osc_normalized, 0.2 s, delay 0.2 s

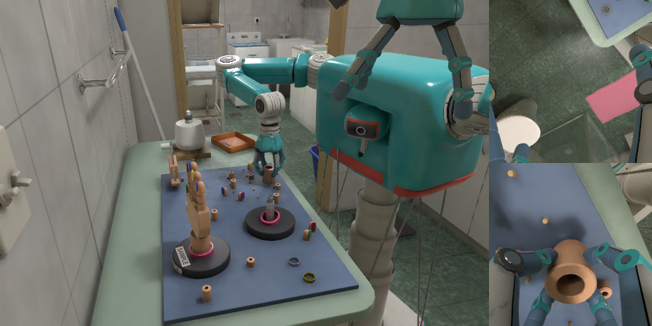R 294 -178 50, 0 0 -100, -2 100 0, 35, tips 0 -24 123, 25 0 123, 0 24 123, -24 0 123. L 432 407 430, 0 0 -100, 0 -100 0, 126, tips 0 73 123, 94 0 110, 0 -73 123, -94 0 110. Base. Camera 767 699 526, -37 -83 -41, -91 41 -1

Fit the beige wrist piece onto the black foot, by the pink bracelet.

[0.002, 0.006, 0.035, 0.000, 0.000, 0.000, 0.68, 0.000, 0.000, 0.000, 0.000, 0.000, 0.000, 0.000, 0.000, 0.000, 0.000, 0.000, 0.000, 0.000, 0.000, 0.000, 0.000, 0.000, 0.000, -0.80, 0.000, -0.076, 0.000, 0.000, 0.000, 0.000, 0.000, 0.075, 0.000, 0.000, 0.000, 0.000, 0.000, 0.000, 0.000]
